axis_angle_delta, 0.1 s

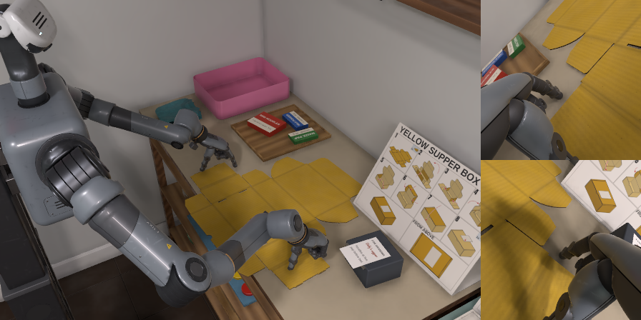R 602 -267 17, -7 -1 -100, 99 8 -7, 71, tips 17 -13 122, 29 106 124, 6 44 75, -13 40 67. L 569 261 16, -6 1 -100, -98 18 6, 71, tips 17 13 122, 29 -105 123, 6 -44 75, -13 -41 67. Base. Camera 38 -1065 1123, 34 72 -61, 88 -46 -6

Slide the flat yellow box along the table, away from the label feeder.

right position: -0.4 0.0 -0.1; rotation: -0.10 0.32 -0.94 0.3; gripper: 7.1; thumb: 0.0 0.0 0.0; index: 0.0 -0.1 0.0; middle: 0.0 0.0 0.0; ring: 0.0 0.0 0.0
left position: -0.3 0.0 -0.1; rotation: 0.20 0.97 0.11 0.2; gripper: 7.1; thumb: 0.0 0.0 0.0; index: 0.0 0.0 0.0; middle: 0.0 0.0 0.0; ring: 0.0 0.0 0.0
base: 0.0 0.0 0.0
